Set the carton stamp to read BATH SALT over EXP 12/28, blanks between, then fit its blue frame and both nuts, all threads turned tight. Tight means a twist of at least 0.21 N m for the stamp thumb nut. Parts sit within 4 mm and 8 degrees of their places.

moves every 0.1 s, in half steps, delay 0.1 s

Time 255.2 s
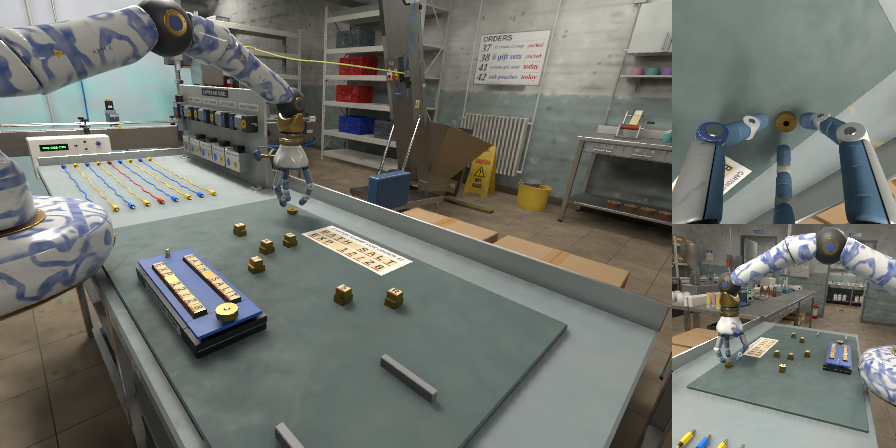C520 R472572489500600500556500583042t500471647i525514647m474515647e418476430

hold
hold
hold
R497512494
R499524496
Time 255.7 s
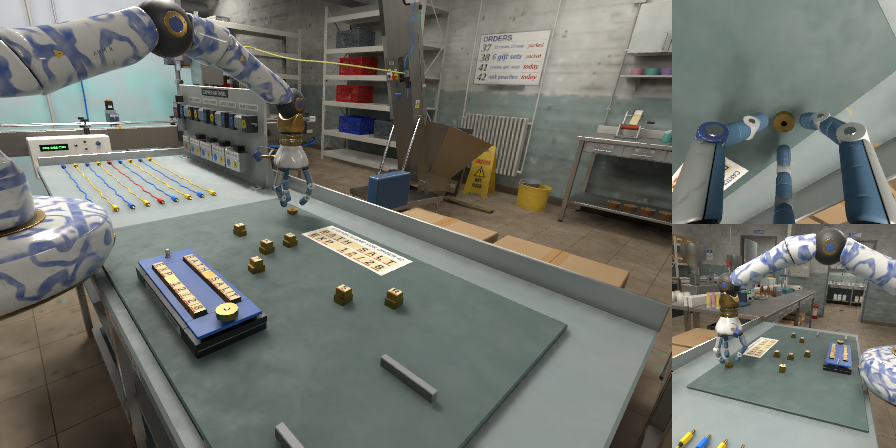C520 R472572489500600500555500583042t500471647i525514647m474515647e419476430

R499530496
R499528496t500504500i497498500m504498500
R496520496t500509500i492495500m508496500
R496512496t500513500i489494500m512494500
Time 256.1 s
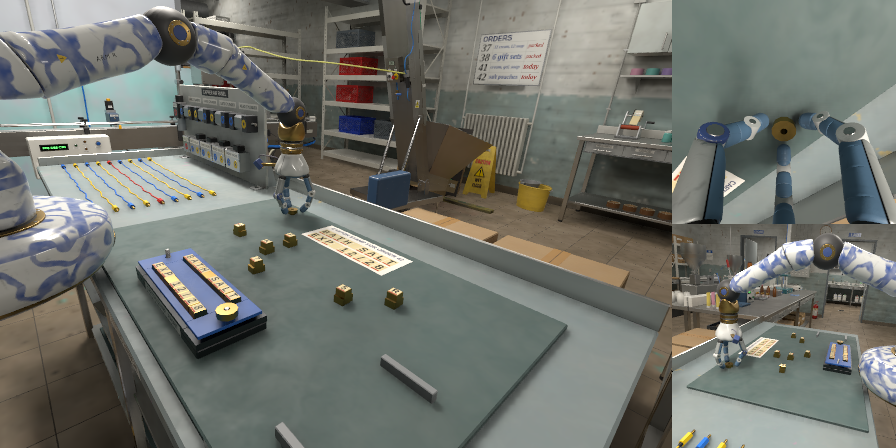C520 R472578489500600500556500583035t500475647i522513647m477513647e420480431

Rt500504499i495497498m505497498
Rt500506497i491495496m509495496
Rt500510494i487493492m513492492
Rm513492493
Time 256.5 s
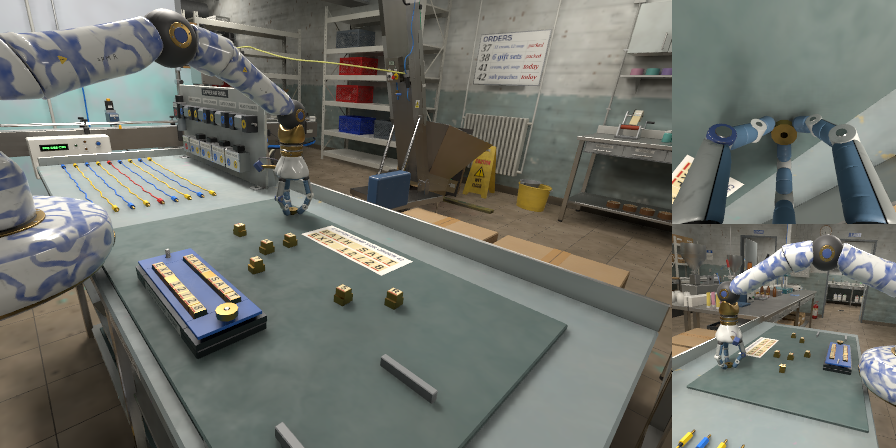C520 R472578489500600500556500583024t500480646i517509646m482511646e420480431

Rt500508497i490495496m511493495
Rt500506498i493496497m509494496
hold
hold
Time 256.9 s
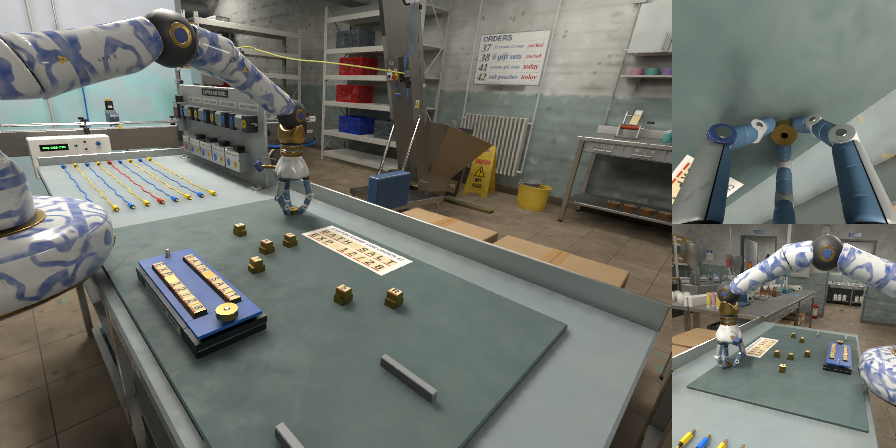C520 R472578489500600500556500583024t500480646i517509646m482510646e420480431

hold
R496484496
R497464494
R494436489500494500500
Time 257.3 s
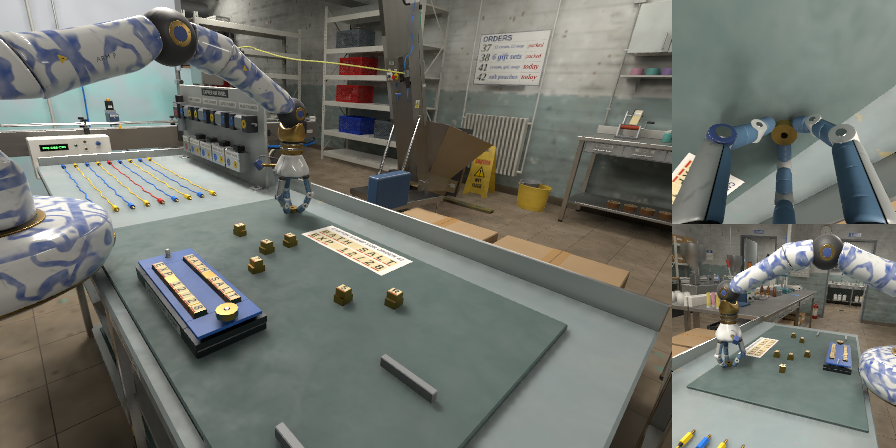C520 R472575489500600500556500583024t500480646i517509646m482510646e419478431

R491418477500484500500
R484424459500464500500t500508496i490496495m510493494
R477444438500444500500t500509496i489495495m512492494
R472472417500424500500t500510496i488495495m512491494
